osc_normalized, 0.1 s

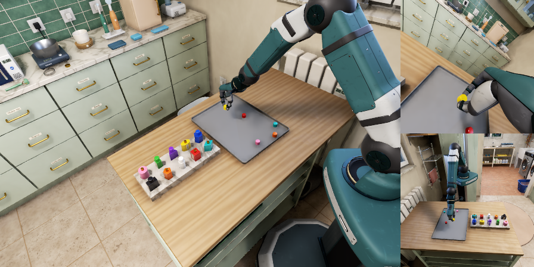R 421 -496 868, 7 4 -100, 51 -86 0, 7, tips 15 30 124, 16 59 126, 7 44 66. Base. Camera 438 335 1550, 9 -69 -72, -100 -4 -9

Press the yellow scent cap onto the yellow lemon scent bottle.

[0.115, 0.123, 0.024, 0.001, 0.000, 0.072, 1.00, 0.000, 0.000, 0.000, 0.000, 0.000, 0.000, 0.000, 0.000, -0.007, 0.000, 0.000, 0.000]
